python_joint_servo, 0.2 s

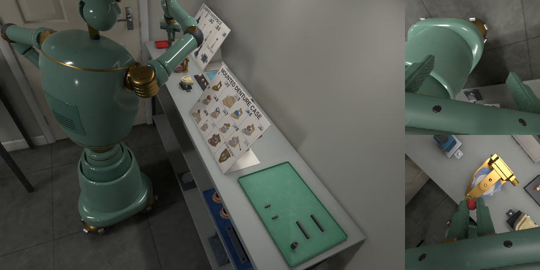R joints 118 14 -94 74 -116 100 11, 605 -38 1059, 25 8 -96, 32 -95 1, 12. L joints -18 85 -52 125 -155 33 -23, 113 339 650, -8 -26 -96, 96 24 -15, 110. Torso joints 261. Base. Camera -574 -778 1744, 64 25 -72, 47 -88 11
right.servo_j([2.062, 0.243, -1.644, 1.290, -2.016, 1.752, 0.186])
right.gripper.move(0.012)
left.servo_j([-0.306, 1.491, -0.903, 2.188, -2.713, 0.568, -0.398])
left.gripper.move(0.110)
torso.move(0.261)
base.move(0.000, 0.000, 0.000)

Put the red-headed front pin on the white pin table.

right.servo_j([2.063, 0.245, -1.644, 1.301, -2.021, 1.749, 0.196])
right.gripper.move(0.000)
